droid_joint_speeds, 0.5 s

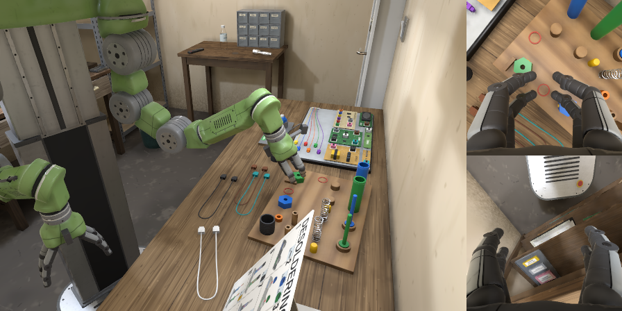R joints -15 -55 56 111 121 147 50, 272 -146 794, 0 0 -100, 9 100 0, 126, tips 18 -74 147, 18 74 147, -18 74 147, -18 -74 147. L joints 24 -11 61 72 121 125 -103, 497 449 880, 21 37 -91, 87 -50 0, 25, tips 18 20 147, 18 -20 146, -18 -20 147, -18 20 147. Torso joints 640. Base. Camera 959 -232 1427, -63 58 -51, 69 72 -3

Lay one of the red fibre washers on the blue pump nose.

[0.00, 0.00, 0.00, 0.00, 0.00, 0.00, 0.00, 0.00, 0.000, 0.000, 0.000, 0.000, 0.000, 0.000, 0.000, 0.000, 0.000, 0.000, 0.000, 0.000, 0.00, -0.01, -0.21, 0.05, 0.16, -0.26, 0.20, 0.80, 0.000, 0.000, 0.000, 0.000, 0.000, 0.000, 0.000, 0.000, 0.000, 0.000, 0.000, 0.000, 0.000, 0.000, 0.000, 0.000]
